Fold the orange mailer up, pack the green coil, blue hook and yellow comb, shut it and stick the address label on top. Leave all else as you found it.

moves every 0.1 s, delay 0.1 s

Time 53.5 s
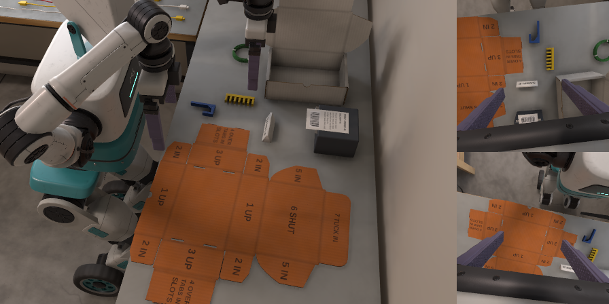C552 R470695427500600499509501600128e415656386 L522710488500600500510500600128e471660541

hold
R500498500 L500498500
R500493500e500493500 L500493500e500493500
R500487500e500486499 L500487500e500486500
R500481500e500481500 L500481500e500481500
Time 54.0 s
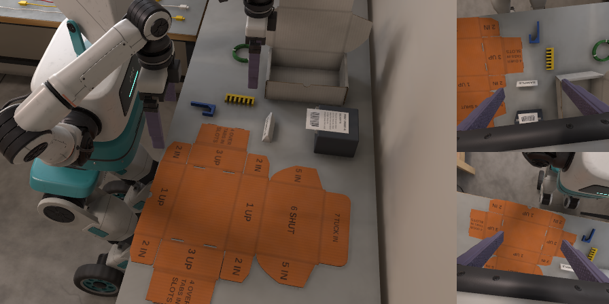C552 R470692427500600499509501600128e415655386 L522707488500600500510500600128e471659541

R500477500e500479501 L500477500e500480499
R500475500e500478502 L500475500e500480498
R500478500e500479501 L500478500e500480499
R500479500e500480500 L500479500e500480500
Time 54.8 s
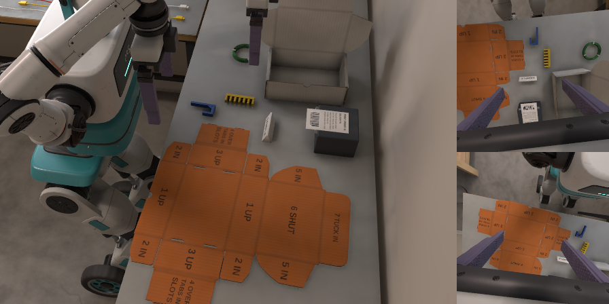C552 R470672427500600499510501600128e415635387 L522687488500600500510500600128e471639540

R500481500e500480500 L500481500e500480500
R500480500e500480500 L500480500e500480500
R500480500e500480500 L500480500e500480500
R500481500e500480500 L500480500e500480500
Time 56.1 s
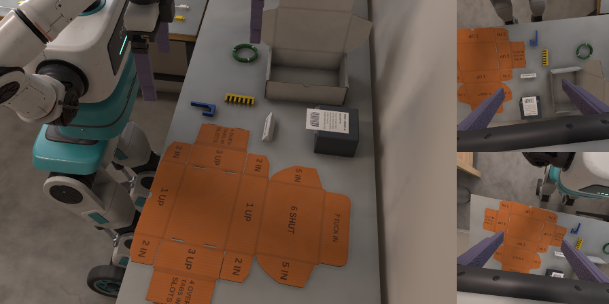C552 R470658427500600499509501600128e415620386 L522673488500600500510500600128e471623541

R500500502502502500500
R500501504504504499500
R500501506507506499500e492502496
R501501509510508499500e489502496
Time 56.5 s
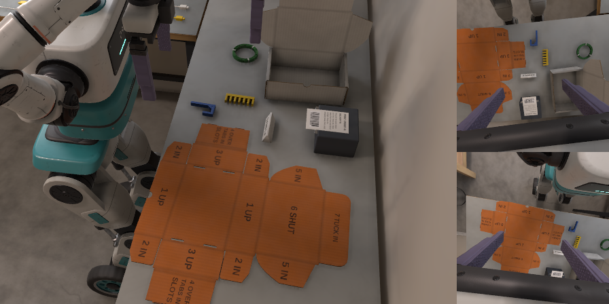C552 R470658429501600504514496599128e414620385 L522673488500600500510500600128e471623541

R501500512512510499500e488504494
R502499514515513499500e486506492
R503497515518515499500e484508491
R503494517521517500500e483510490
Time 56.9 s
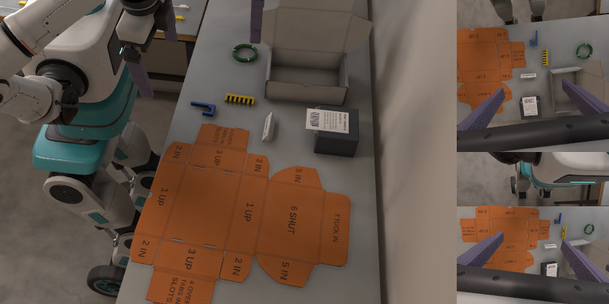C552 R471658434505597524531475592128e409622383 L522673488500600500510500600128e471623541

R505490519524519501500e482512489
R507485520527521502500e481513488
R509478519530522504500e481515487
R511472516534523507500e481518487
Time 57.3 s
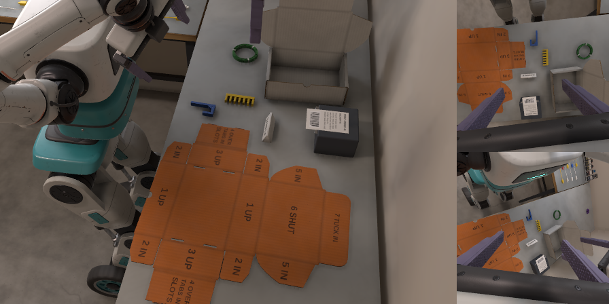C552 R474651444517578561559443557128e399628377 L522673488500600500510500600128e471623541

R514466512537523509500e481521486
R517460506540524512500e482523486
R520455497543523515500e483524486
R522453487547521518500e485527485
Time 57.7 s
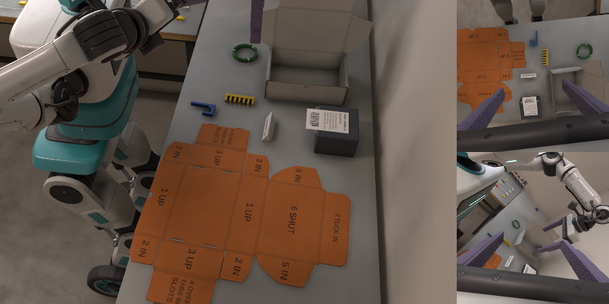C552 R482634447534535587581441492128e391638371 L522673488500600500510500600128e471623541

R525455476549520522500e488530485
R528459465551517526500e491532485
R531467457554514529500e494533485
R535481450555511532500
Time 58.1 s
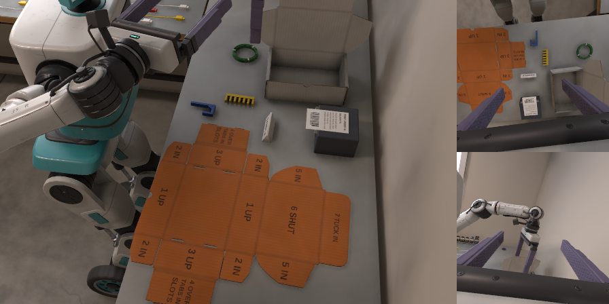C552 R494616432555483582583504445128e387652364 L522673488500600500510500600128e471623541

R538498447556508535500
R542516449556505537500e504532488
R546537455555503540500e510534487
R548559464553502543500e514530489
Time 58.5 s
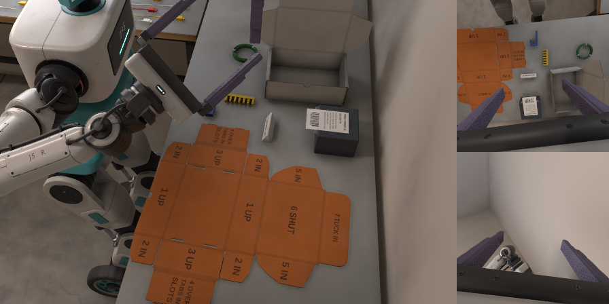C552 R512622410578464551551584480128e389666359 L522673488500600500510500600128e471623541

R545578478549501545500
R537592492544501546500 L500500500
R527597502535503545500e521522493
R517594505523505541500e522519494
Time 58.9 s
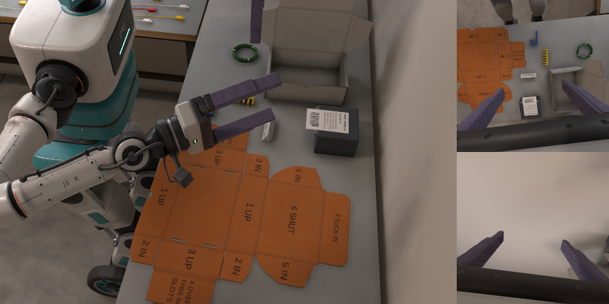C552 R528655405593492535494592538128e394673356 L522673488500600500510500600128e471623541

R509588502511506537500e521513496
R502580495500505533500e520509496
R496571490493503529500
R491563489490501526500
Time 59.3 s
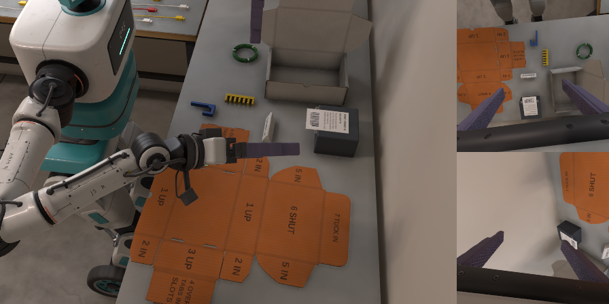C552 R531696404586542528449570550128e405681354 L522673488500600500510500600128e471623541

R485558489488499526500
R480551490487497525500e520503500 Le500500500
R476545491488496524500e518500500
R471540491488494524500e518499501
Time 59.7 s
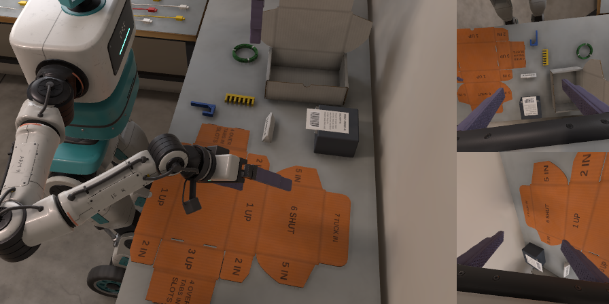C552 R523719400563575520424554536128e414682354 L522673488500600500510500600128e471623541

R470534492489493523500e517498501 Le500499501
R470527492490494521500e516498502
R471520492491494519500e514497502 Le500501500
R472515491492493518500e513496503
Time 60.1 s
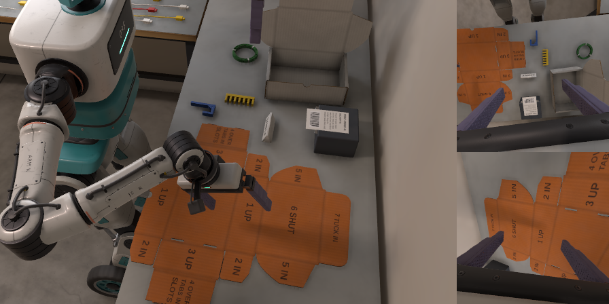C552 R509732396534593512407531521128e420681354 L522673488500600500510500600128e471622541

R473510492493493516500e512497502
R476507492494494514500e509497502
R479505493494495513500e510496502
R482503494495496511500
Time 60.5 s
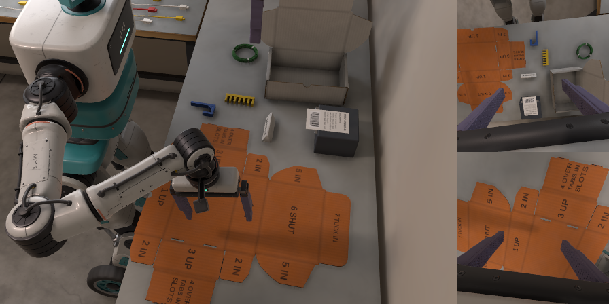C552 R498735393512599505401511509128e425680355 L522673488500600500510500600128e471623541

R485501495496496509500
R488500495497497507500
R492500497498498504500
R496500498499499502500
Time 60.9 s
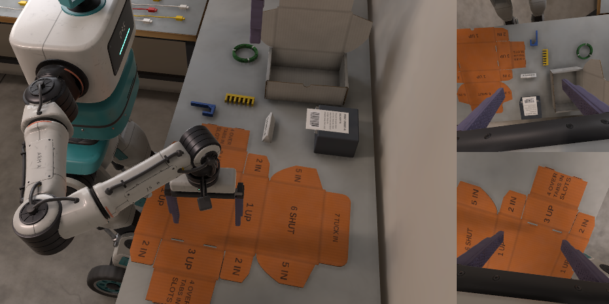C552 R493735391501600500400501505128e427679355 L522673488500600500510500600128e471623541

hold
R500500500
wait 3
L500501498499499500500
L499503496498498501500
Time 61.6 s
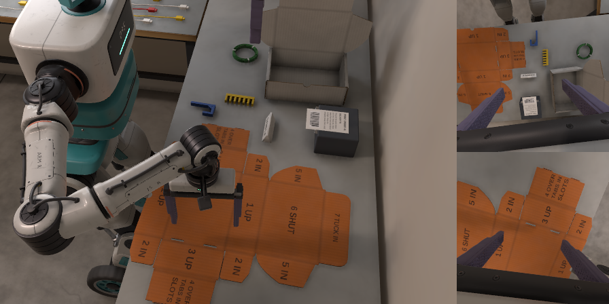C552 R493735391500600500400500504128e427679355 L522673488500600500510500600128e471623541

L497505493497497502500
L495506490496495503500
L494508487494493505500
L493509484493492506500
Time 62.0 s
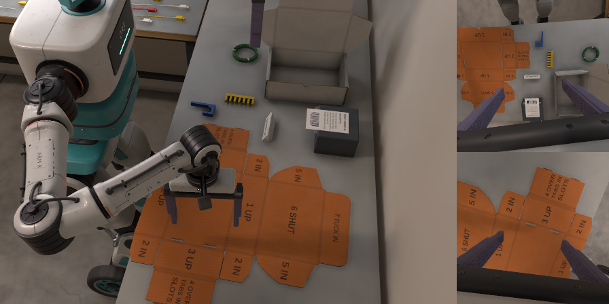C552 R493735391500600500400500504128e427679355 L521675485497600496505505600128e472624542

L491510482492490507500e504502504
L488511479491488509500e503502505
L486510476490486511500e505504505
L486509474490484513500e507506506
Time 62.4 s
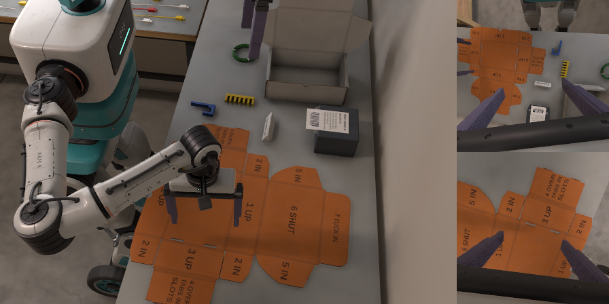C552 R493735391501600500400501504128e427679355 L517679477488598482488516598128e474625543

L484508472490482515500e508506508
L482506470489480518500e508507509
L482502469490478521500e508508509
L482500469491476524500e509509509
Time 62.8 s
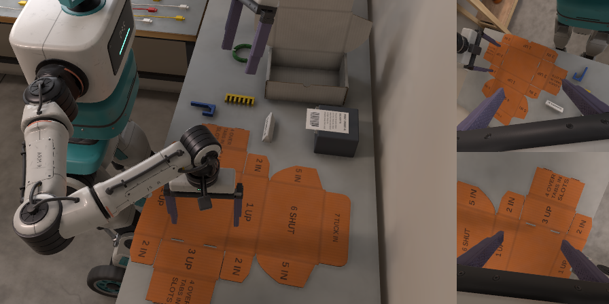C552 R493735391500600500400500504128e427679355 L509683465474589462457524587128e477628546

L483497468491475527500e509509510
L485494469493473531500
L488490471494472534500
L491489472496471538500
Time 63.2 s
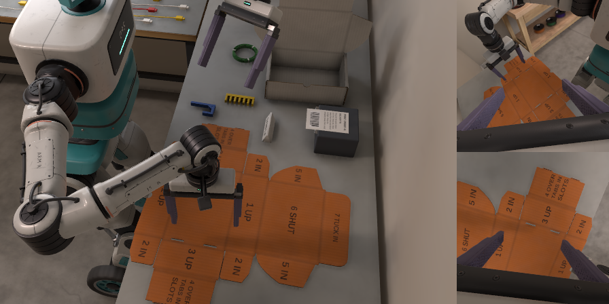C552 R493735391501600500400501504128e427679355 L501681449459565436417502556128e482633551

L496487474498471542500
L501487477499471545500
L506489480501471548500
L512492483502472551500
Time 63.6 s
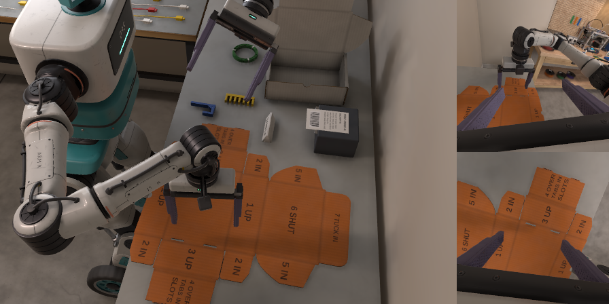C552 R493735390500600500400500504128e427679355 L500676438460535416418445516128e486639556

L518497487503473554500
L522503491505473557500
L525509494506474559500
L527516497506475560500
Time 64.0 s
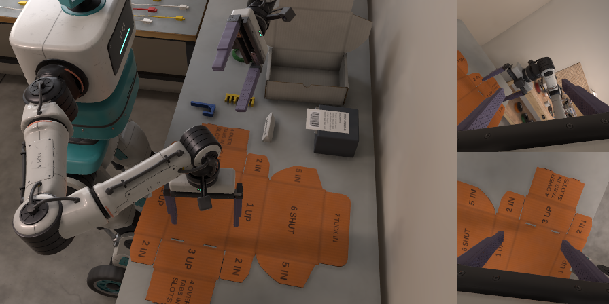C552 R493735391500600500400500504128e427679355 L509675432478514403488401489128e490645562

L528524500506475561500
L527532504507475562500
L524538507507475561500
L520543509508474560500
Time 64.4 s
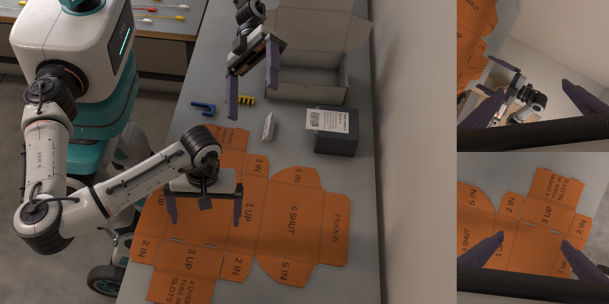C552 R493735391500600500400500504128e427679355 L521688433504516401577437494128e492650565

L515546512508474559500
L510548515508473557500
L504549517509472555500e504510503
L496547519509472553500e503509502
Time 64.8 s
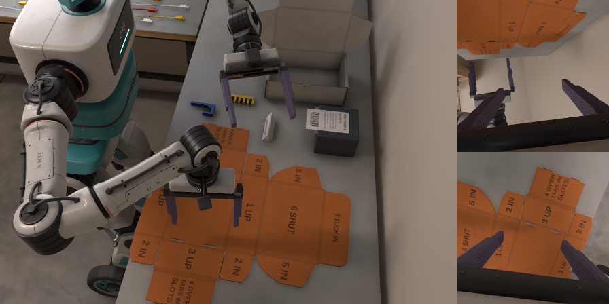C552 R493735390500600500400500504128e427679355 L526706438519536409597510524128e492652565

L489546521510471550500e502504499
L483542522512470548500e502503496
L477538523512470547500e502503496
L470534524513471544500e501501495
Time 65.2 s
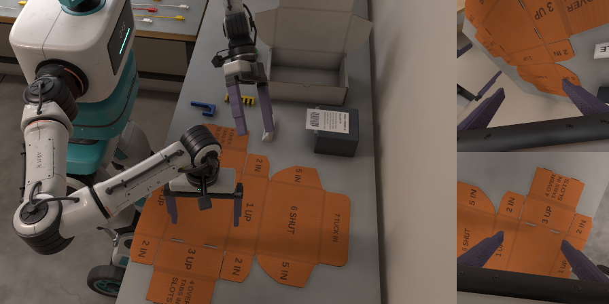C552 R493735391501600500400501504128e427679355 L522726447517564425544563564128e494655565

L466528524515472541500e501500495
L462522524517473539500e502501493
L459517525519474536500e502502491
L458511525521476533500e502501489
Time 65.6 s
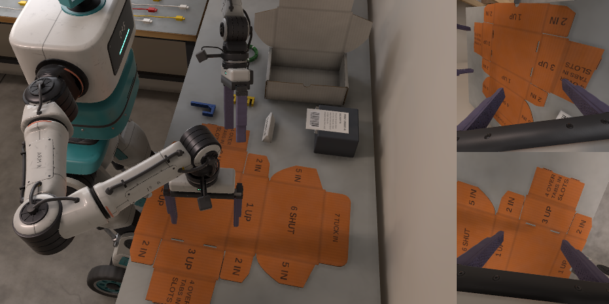C552 R493735391501600500400501504128e427679355 L505740459494586449463545581128e494655562

L461505522523480528500e502500484
L470500517523487520500e501498477
L486497509519497510500
L505495500513508499500
